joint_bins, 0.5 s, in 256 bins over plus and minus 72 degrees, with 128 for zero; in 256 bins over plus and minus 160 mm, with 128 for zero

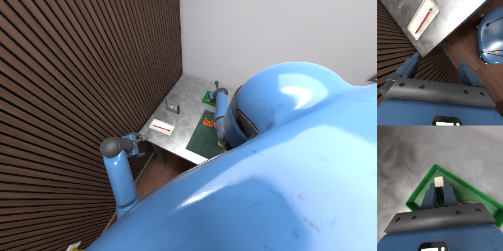R joints 51 30 51 24 -47 142, 542 -676 23, 59 -26 -77, -40 -92 0, 21. L joints -26 5 123 10 -105 93, 447 -6 180, 27 -32 -91, -83 39 -38, 94. Torso joints 732. Base. Camera 82 -43 822, 39 -33 -86, -64 -77 0

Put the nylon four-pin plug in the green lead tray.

128 128 128 128 128 128 88 128 128 128 128 128 128 255 128 128 128 128
